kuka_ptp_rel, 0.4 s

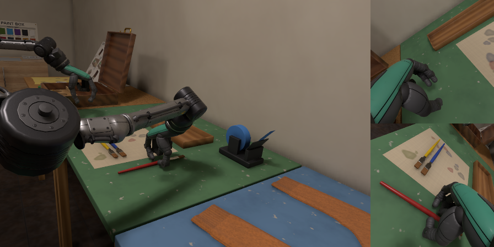R joints 57 34 -44 68 87 -84 -76, 555 -180 782, 0 -1 -100, -7 100 -1, 12, tips 17 28 106, 18 66 108, 7 43 74, -10 40 66, -22 39 60. L joints 15 75 -17 128 49 -58 51, 474 268 866, 5 -15 -99, -100 -2 -5, 34, tips 15 -22 124, 24 -71 125, 6 -71 125, -10 -40 66, -21 -39 60. Torso joints 218. Base. Camera 229 -752 1120, 55 77 -31, 82 -56 8

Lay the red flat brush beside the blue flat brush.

R: PTP_REL {A1 -0.19, A2 -0.49, A3 -0.12, A4 -1.09, A5 -0.22, A6 0.42, A7 -0.83}
R: GRIP(11.2)
R: SET_thumb({thumb_x 0.0, thumb_y 1.5, thumb_z 0.0})
R: SET_index({index_x -0.3, index_y -1.1, index_z 0.1})
L: PTP_REL {A1 0.16, A2 -0.17, A3 -0.11, A4 -0.09, A5 -0.02, A6 -0.12, A7 -0.11}
L: GRIP(34.2)
